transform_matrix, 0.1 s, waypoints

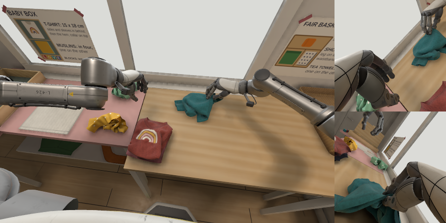R 691 -126 931, 13 46 -88, 24 85 48, 0, tips 17 40 135, 25 54 136, 10 58 137, -11 52 132. L 558 196 1033, 10 -7 -99, -93 35 -12, 36, tips 14 -25 134, 25 -77 135, 6 -77 135, -11 -78 131. Base. Head 9 52. Camera 131 12 1485, 61 9 -79, 15 -99 0
right matrix: -0.962 0.241 0.130 0.691 0.274 0.845 0.459 -0.126 0.001 0.477 -0.879 0.931; gripper: 0.000; thumb: 0.017 0.040 0.135; index: 0.025 0.054 0.136; middle: 0.010 0.058 0.137; ring: -0.011 0.052 0.132
left matrix: -0.352 -0.931 0.099 0.558 -0.936 0.347 -0.065 0.196 0.027 -0.115 -0.993 1.033; gripper: 0.036; thumb: 0.014 -0.025 0.134; index: 0.025 -0.077 0.135; middle: 0.006 -0.077 0.135; ring: -0.011 -0.078 0.131
base: 0.000 0.000 0.000
head: 0.150 0.900

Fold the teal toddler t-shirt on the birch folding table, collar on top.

right matrix: -0.955 0.261 0.139 0.689 0.296 0.846 0.444 -0.143 -0.002 0.465 -0.885 0.933; thumb: 0.024 0.087 0.109; index: 0.018 0.028 0.122; middle: 0.006 0.043 0.128; ring: -0.011 0.051 0.131
left matrix: -0.353 -0.930 0.105 0.558 -0.935 0.348 -0.063 0.196 0.022 -0.120 -0.993 1.033; thumb: 0.015 -0.025 0.134; index: 0.025 -0.078 0.135; middle: 0.007 -0.077 0.136
base: 0.001 -0.001 0.001
head: 0.158 0.901
